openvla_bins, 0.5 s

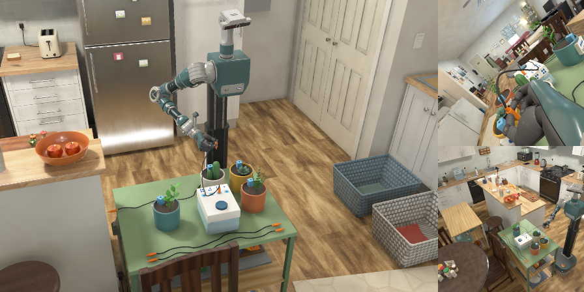R -6 -4 2193, 94 31 -13, -28 48 -83, 1, tips 17 35 106, 19 57 108, 7 45 62, -11 43 55, -22 42 51. Base. Camera 1374, 2 -84 -54

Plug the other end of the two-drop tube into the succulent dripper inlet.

129 129 128 128 128 128 0 128 128 128 128 128 128 128 128 128 128 128 128 128 128 128 128 128 128
